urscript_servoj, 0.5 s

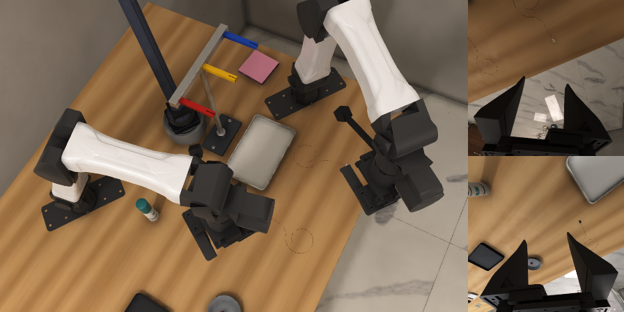R joints 48 24 78 78 91 44, 271 -24 907, 0 -2 -100, -7 100 -2, 75. L joints 4 11 95 74 90 2, 337 280 914, 1 0 -100, 3 100 0, 75. Camera 572 -17 1785, -41 8 -91, 43 89 -12
servoj([0.8364, 0.4247, 1.3641, 1.3662, 1.5825, 0.7703]) # right
rq_move(0) # right
servoj([0.0666, 0.1834, 1.6528, 1.2986, 1.5704, 0.0337]) # left
rq_move(0) # left

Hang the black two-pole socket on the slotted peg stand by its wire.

servoj([0.7952, 0.3985, 1.4085, 1.3521, 1.5825, 0.7663]) # right
servoj([0.0996, 0.1826, 1.6606, 1.2899, 1.5710, -0.0451]) # left
rq_move(85) # left
